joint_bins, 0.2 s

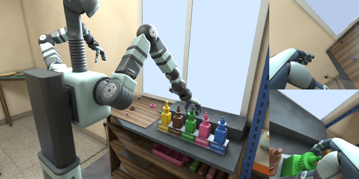R joints 143 -2 -21 121 0 9 25, 483 -357 152, -1 1 -100, 81 -59 -1, 51, tips 12 8 105, 20 71 105, 5 71 105, -8 34 55. L joints 170 53 47 109 81 -17 -35, 441 332 394, 0 0 -100, -99 -17 0, 81, tips 13 10 103, 18 -89 104, 3 -89 105, -11 -90 102. Torso joints 702. Base. Camera -377 -681 593, 72 61 -32, 64 -77 -2

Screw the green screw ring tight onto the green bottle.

134 161 110 123 74 128 20 160 128 128 128 128 128 128 128 128 128 128 128 128 128 128 128 128 128 128 128 255 128 128 128 128 128 128 128 128 128 128 128 128 128 128 128 128
